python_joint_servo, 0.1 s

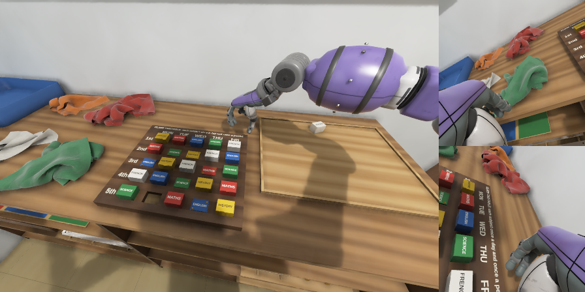R joints 126 51 -96 94 87 -49 6, 605 -163 884, 1 0 -100, 78 63 1, 50, tips 15 14 124, 24 79 125, 6 79 125, -10 40 66. L joints 7 57 78 125 84 -107 2, 300 474 993, 0 0 -100, -100 0 0, 96, tips 15 12 123, 21 -106 124, 4 -106 125, -13 -107 122. Torso joints 326. Base. Head -10 44. Camera 194 -15 1210, 70 -13 -70, -18 -98 0
right.servo_j([2.196, 0.887, -1.674, 1.647, 1.522, -0.853, 0.109])
right.gripper.move(0.050)
right.move_thumb(0.015, 0.014, 0.124)
right.move_index(0.024, 0.079, 0.125)
right.move_middle(0.006, 0.079, 0.125)
right.move_ring(-0.010, 0.040, 0.066)
left.servo_j([0.120, 0.991, 1.367, 2.173, 1.470, -1.870, 0.035])
left.gripper.move(0.096)
left.move_thumb(0.015, 0.012, 0.123)
left.move_index(0.021, -0.106, 0.124)
left.move_middle(0.004, -0.106, 0.125)
left.move_ring(-0.013, -0.107, 0.122)
torso.move(0.326)
base.move(0.000, 0.000, 0.000)
head.move(-0.179, 0.774)

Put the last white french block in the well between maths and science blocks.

right.servo_j([2.196, 1.007, -1.673, 1.623, 1.544, -0.862, 0.080])
right.move_thumb(0.015, 0.013, 0.124)
right.move_ring(-0.010, 0.041, 0.065)
left.servo_j([0.120, 0.991, 1.366, 2.173, 1.469, -1.870, 0.035])
